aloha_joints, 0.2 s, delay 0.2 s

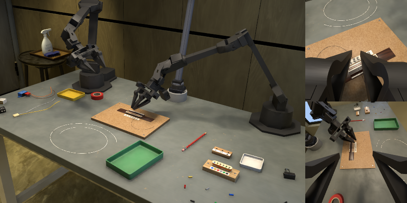R joints 13 -20 128 55 65 91, 304 -258 207, 5 77 -63, 99 -13 -8, 66. L joints 75 35 79 137 -40 64, 301 -85 63, 55 -37 -74, -61 -79 -5, 16. Camera 1311 433 607, -84 -36 -41, -41 91 3
[1.309, 0.616, 1.379, 2.391, -0.697, 1.115, 0.25, 0.231, -0.343, 2.236, 0.954, 1.141, 1.594, 1.00]

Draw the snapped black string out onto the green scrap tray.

[1.309, 0.626, 1.373, 2.403, -0.699, 1.123, 0.25, 0.231, -0.343, 2.236, 0.954, 1.141, 1.594, 1.00]
